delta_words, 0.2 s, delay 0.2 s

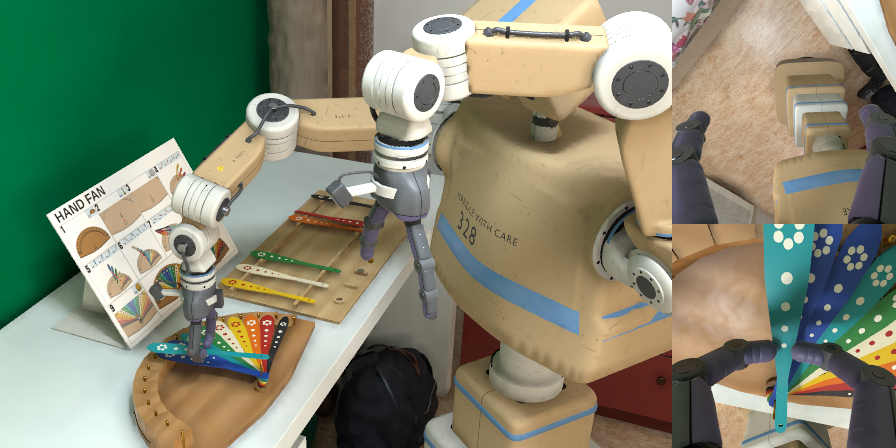R -235 883 1212, 0 100 0, 15 0 99, 11, tips 0 -14 129, 0 13 130. L 71 510 852, 0 100 0, -44 0 90, 126, tips 0 75 146, 0 -74 147. Base. Camera 1678, 0 46 89, 100 0 0

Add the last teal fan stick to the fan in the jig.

R down 5 near 6 tipaway 0 close 11t500502499i500497498 L right 0 B500500500
